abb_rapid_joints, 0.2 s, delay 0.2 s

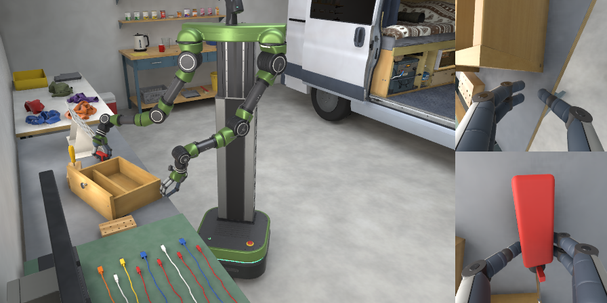R joints 89 27 58 39 -67 115, 167 -795 39, 6 4 -100, -85 53 -3, 34, tips 0 -20 140, 12 31 148, -12 31 148. L joints -46 29 54 12 -86 3, 490 -265 39, 34 -52 -78, -68 44 -59, 20, tips 0 19 146, 12 -18 147, -12 -18 147. Torso joints 660. Base. Camera 2001 369 1045, -88 -18 -43, -20 98 -1
T_ROB_R: MoveAbsJ [88.6,27.1,58.5,39.0,-67.5,115.2], vmax, fine, tool0;
T_ROB_R: g_MoveTo 34.1;
T_ROB_R: Set_thumb [0.0,-20.3,140.5];
T_ROB_R: Set_index [11.5,30.9,148.1];
T_ROB_R: Set_middle [-11.5,30.9,147.7];
T_ROB_L: MoveAbsJ [-46.2,29.0,54.5,12.3,-85.6,3.2], vmax, fine, tool0;
T_ROB_L: g_MoveTo 19.8;
T_ROB_L: Set_thumb [0.0,19.0,145.6];
T_ROB_L: Set_index [11.5,-18.3,146.8];
T_ROB_L: Set_middle [-11.5,-17.6,146.7];
Set_torso [660.5];
Set_base [0.0,0.0,0.0];

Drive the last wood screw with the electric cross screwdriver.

T_ROB_R: MoveAbsJ [88.3,26.5,59.5,38.5,-67.9,116.0], vmax, fine, tool0;
T_ROB_R: g_MoveTo 19.2;
T_ROB_R: Set_thumb [0.0,18.2,113.8];
T_ROB_R: Set_index [11.5,-8.9,131.9];
T_ROB_R: Set_middle [-11.5,-8.9,131.6];
T_ROB_L: MoveAbsJ [-46.2,28.9,54.5,12.3,-85.6,3.2], vmax, fine, tool0;
T_ROB_L: g_MoveTo 20.0;
T_ROB_L: Set_thumb [0.0,19.3,145.7];
T_ROB_L: Set_index [11.5,-17.9,146.7];
T_ROB_L: Set_middle [-11.5,-17.6,147.0];
Set_base [-0.1,-0.1,0.0];
